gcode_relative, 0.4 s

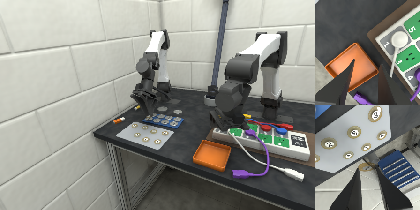R 438 -172 99, 63 12 -77, 18 94 30, 31. L 413 128 98, -7 -21 -98, -65 75 -12, 48. Camera 1014 252 455, -77 -50 -40, -52 85 -7

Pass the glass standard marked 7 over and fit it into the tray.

T1 G91 G1 X-35.9 Y42.9 Z11.6 A10.6 B-0.5 C-6.0 S29.9
T2 G91 G1 X-1.9 Y-65.2 Z5.0 A-3.7 B4.7 C13.9 S48.3
